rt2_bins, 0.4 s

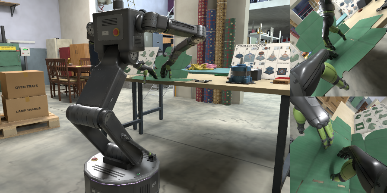R 459 -102 799, 0 -5 -100, 32 95 -5, 67, tips 15 5 125, 21 86 125, 4 88 125, -12 90 122, -28 91 108. L 352 -22 779, 25 -10 -96, -89 37 -27, 96, tips 15 12 123, 21 -106 124, 4 -107 125, -12 -106 122, -28 -104 102. Base. Camera -1124 -916 968, 83 53 -18, 54 -84 -1

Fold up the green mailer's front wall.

0 128 128 128 128 128 128 51 128 128 128 128 130 128 128 129 129 128 128 128 128 128 128 128 128 129 128 128 128 6 128 124 128 128 132 128 129 129 128 128 130 128 128 129 129 128 128 128
